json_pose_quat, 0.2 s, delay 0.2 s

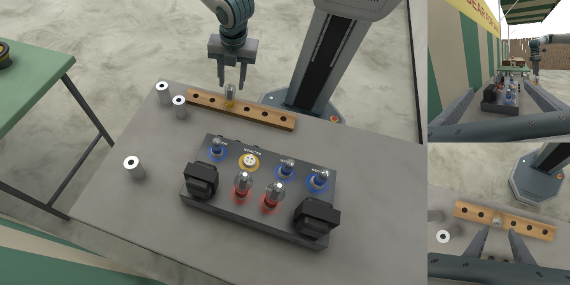R 514 -248 142, -11 -3 -99, -23 97 0, 51. L 660 339 254, 32 -94 -7, -94 -33 11, 128. Base. Camera 1045 -39 701, -47 -25 -85, -44 90 -2
{"right": {"position": [0.514, -0.248, 0.142], "rotation": [0.054, 0.114, -0.992, 0.007], "gripper": 0.051}, "left": {"position": [0.660, 0.339, 0.254], "rotation": [0.427, 0.619, -0.390, 0.531], "gripper": 0.128}, "base": [0.000, 0.000, 0.000]}

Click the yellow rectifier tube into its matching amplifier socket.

{"right": {"position": [0.507, -0.258, 0.141], "rotation": [0.053, 0.056, -0.997, 0.004]}}
